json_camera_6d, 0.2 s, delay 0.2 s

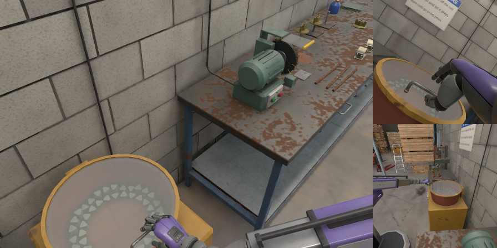R -112 340 890, -57 34 75, -54 -84 -4, 41, tips 15 18 122, 21 74 123, 4 74 123, -12 74 120, -28 77 107. Camera 933, 0 -75 -66
{"arm": {"position": [-0.112, 0.340, 0.890], "rotation": [-0.615, 0.427, -0.663, -0.543, -0.839, -0.037], "gripper": 0.041, "thumb": [0.015, 0.018, 0.122], "index": [0.021, 0.074, 0.123], "middle": [0.004, 0.074, 0.123], "ring": [-0.012, 0.074, 0.120], "little": [-0.028, 0.077, 0.107]}}

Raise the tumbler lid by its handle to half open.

{"arm": {"position": [-0.136, 0.356, 0.920], "rotation": [-0.615, 0.427, -0.663, -0.544, -0.839, -0.037], "gripper": 0.028, "thumb": [0.015, 0.024, 0.122], "index": [0.021, 0.066, 0.123], "middle": [0.004, 0.066, 0.123], "ring": [-0.012, 0.064, 0.120], "little": [-0.028, 0.071, 0.108]}}
